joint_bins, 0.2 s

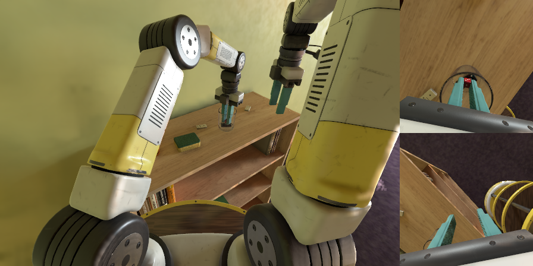R joints -12 12 -27 102 -4 64 74, 522 -287 191, 0 0 -100, -100 -6 0, 50. L joints -24 54 8 67 -16 65 -4, 662 -145 43, 0 0 -100, -66 -75 0, 15. Camera -48 -4 516, 79 -2 -61, -3 -100 0

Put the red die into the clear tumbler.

128 128 128 128 128 128 128 116 128 128 128 128 128 127 128 69
